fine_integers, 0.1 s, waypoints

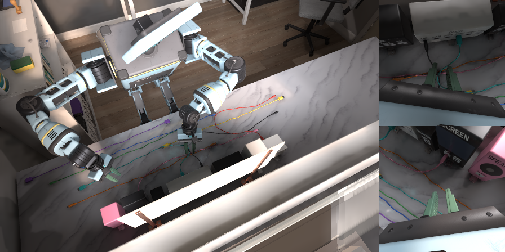R 575 -346 98, 29 30 -91, 72 -69 0, 20. L 596 12 87, 39 -16 -91, -37 -93 0, 23. Base. Camera 982 -166 1069, -45 21 -87, 42 91 0
57511,-34565,9830,-26856,-11405,-5876,1972,59572,1185,8659,29309,-5647,6521,2274,0,0,0

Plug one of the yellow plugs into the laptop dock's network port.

57514,-34537,9774,-26852,-11280,-5881,1972,55968,-1689,8528,27117,-10747,6062,2274,-31,62,1
